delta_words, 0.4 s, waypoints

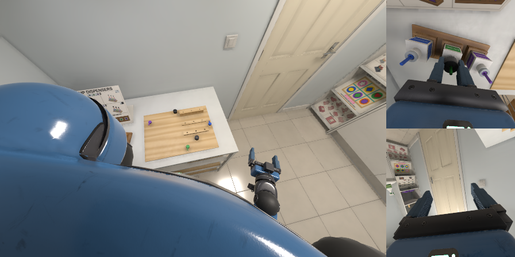R 331 593 184, 35 34 87, -93 0 37, 94. L -610 779 409, 0 100 0, 100 0 5, 32. Base. Camera 908, 0 88 48, 100 0 0

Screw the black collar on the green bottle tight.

R right 0 L right 1 down 1 cw 51 close 5 B500500500
